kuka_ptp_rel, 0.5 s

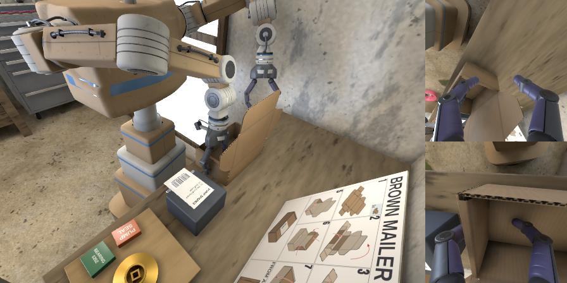R joints 105 -4 -118 80 -71 12 92, 422 -103 863, 9 -14 -99, 15 98 -12, 59, tips 0 -38 146, 0 37 146. L joints 120 27 -114 101 -60 13 17, 457 164 980, 22 -20 -96, 86 51 9, 64, tips 0 41 146, 0 -40 146. Torso joints 472. Base. Camera 622 -508 1357, -36 67 -65, 85 52 7

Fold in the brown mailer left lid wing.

R: GRIP(88.6)
R: SET_index({index_x 0.0, index_y 1.1, index_z -1.0})
L: PTP_REL {A1 -1.50, A2 -0.88, A3 -3.52, A4 -11.85, A5 5.14, A6 8.37, A7 -27.22}
L: GRIP(64.2)
